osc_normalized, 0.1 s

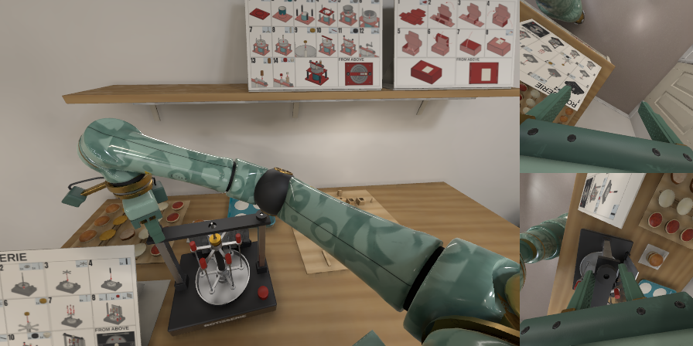R 443 72 1215, 0 0 -100, 97 24 0, 40. L 450 601 1352, 0 0 -100, -1 100 0, 110. Base. Head -25 34. Camera 107 -37 1545, 76 -35 -55, -42 -91 0

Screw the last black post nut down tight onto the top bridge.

[0.002, -0.003, -0.001, 0.000, 0.000, 0.000, 1.00, 0.000, 0.000, 0.000, 0.000, 0.000, 0.000, -1.00, 0.000, 0.000, 0.000, 0.000, 0.000]
